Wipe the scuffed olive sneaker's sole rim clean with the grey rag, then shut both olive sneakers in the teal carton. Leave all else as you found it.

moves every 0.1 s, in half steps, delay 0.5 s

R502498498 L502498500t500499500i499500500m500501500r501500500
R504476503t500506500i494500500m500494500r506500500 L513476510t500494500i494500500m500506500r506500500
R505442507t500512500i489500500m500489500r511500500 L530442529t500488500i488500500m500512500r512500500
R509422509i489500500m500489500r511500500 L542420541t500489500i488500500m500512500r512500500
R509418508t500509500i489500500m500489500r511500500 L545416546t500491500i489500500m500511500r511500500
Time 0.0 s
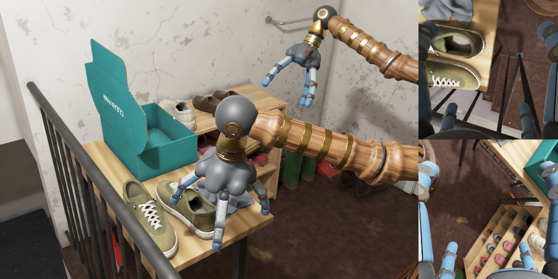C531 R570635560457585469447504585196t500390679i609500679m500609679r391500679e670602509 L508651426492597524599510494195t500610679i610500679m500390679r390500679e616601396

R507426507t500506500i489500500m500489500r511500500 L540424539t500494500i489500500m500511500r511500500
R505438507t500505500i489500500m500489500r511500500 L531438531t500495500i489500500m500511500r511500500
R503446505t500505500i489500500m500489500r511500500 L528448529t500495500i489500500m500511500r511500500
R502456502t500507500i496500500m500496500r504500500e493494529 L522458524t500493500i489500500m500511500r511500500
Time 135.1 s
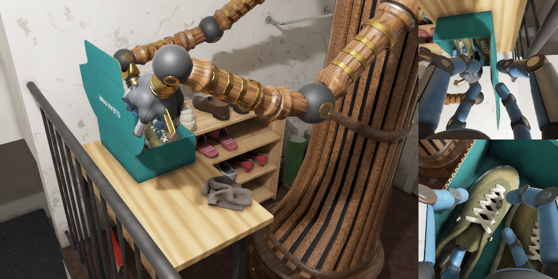C531 R453674557539585465413523457089t500443680i553500679m500551678r448500679e505603649 L460619477469574559461547421044t500532679i532500679m500468679r468500679e571605475

hold
Rm500502501
hold
hold
hold
Rm500502500
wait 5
Rt500499500
Rm500503500
hold
hold
R500492500
R498478500t500499501
R496464501
R495460503t500502500m500501500
R495458503t500504499m500499500
R496454501t500505499m500498500
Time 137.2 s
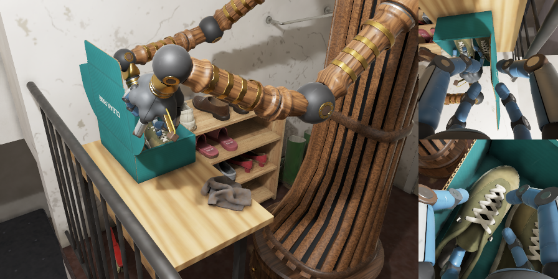C531 R453674557539585465413522457090t500443679i553500679m500552679r448500679e505603649 L460619477469574559461547421044t500532679i532500679m500468679r468500679e571605475

R493446503t500504500
R493434505r503499499e477470506
R493424507r504498499e474464508
R493418507e475464506
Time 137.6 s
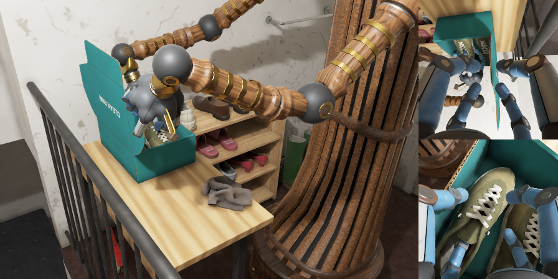C531 R451668558539585465413522457092t500443679i553500679m500554679r446501679e504601650 L460619477469574559461547421044t500532679i532500679m500468679r468500679e571605475

R495434505r501500500
R500466502
Rr499501500
hold
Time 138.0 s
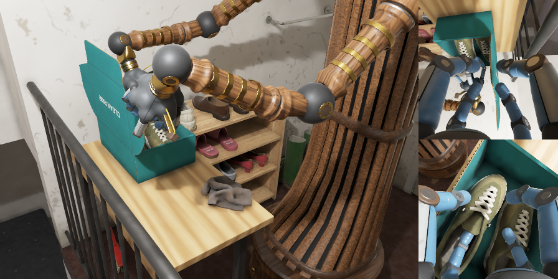C531 R449655559539585465412522457085t500448679i553500679m500552679r447501679e500596653 L460619477469574559461547421044t500532679i532500679m500468679r468500679e571605475

hold
R498502498499488506500t500495500i505500500m500505500r495500500
R494504497496478514500t500489500i510500500m500511500r489500500
R491504494495474515500t500484500i516500500m500516500r484500500
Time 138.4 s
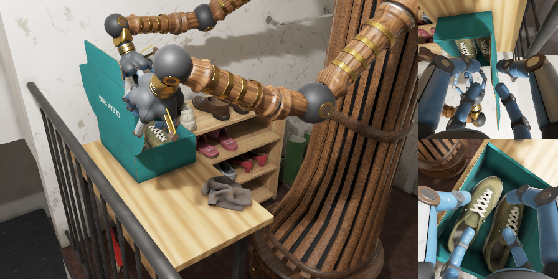C531 R448644560539585465412522457085t500448679i553500679m500552679r448500679e498592654 L460619477469574559461547421044t500532679i532500679m500468679r468500679e571605475

R491502494495474515500t500483500i518500500m500518500r482500500
R491502494497474516500t500482500i519500500m500519500r481500500
R493504495497474516500t500485500i516500500m500516500r484500500
R493504495495474515500
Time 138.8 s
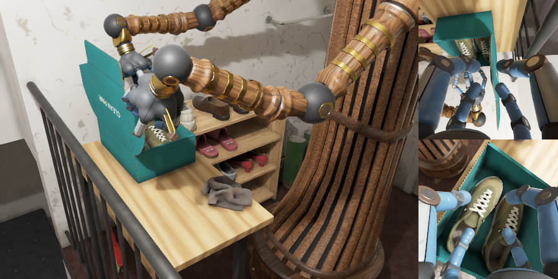C531 R447645559539586467415519452089t500445679i555500679m500554679r446500679e497592653 L460619477469574559461547421044t500532679i532500679m500468679r468500679e571605475

R492504497495474515500e487486494
R492504497495474517500e487484494
R491502494495474517500i501500500m500501500
R493502495497474516500
